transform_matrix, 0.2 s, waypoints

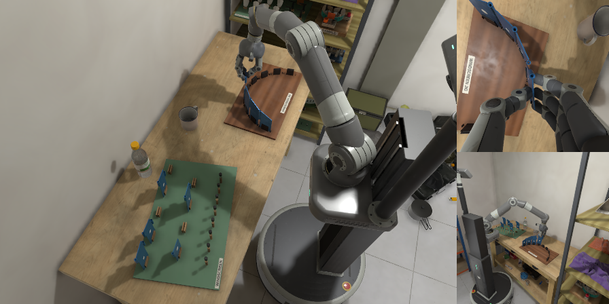R 467 -507 179, 13 15 -98, 99 -1 14, 0, tips 0 -11 175, 30 6 178, 0 8 178, -30 9 177. Base. Camera 361 697 1338, 9 -55 -83, -99 -15 0
matrix: -0.015 0.991 0.135 0.467 0.988 -0.006 0.155 -0.507 0.154 0.135 -0.979 0.179; gripper: 0.000; thumb: 0.000 -0.011 0.175; index: 0.030 0.006 0.178; middle: 0.000 0.008 0.178; ring: -0.030 0.009 0.177
base: 0.000 0.000 0.000

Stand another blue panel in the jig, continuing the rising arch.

matrix: -0.011 0.991 0.136 0.467 0.989 -0.010 0.150 -0.506 0.150 0.136 -0.979 0.168; thumb: 0.000 0.004 0.168; index: 0.030 0.000 0.175; middle: 0.000 -0.005 0.172; ring: -0.030 0.002 0.174
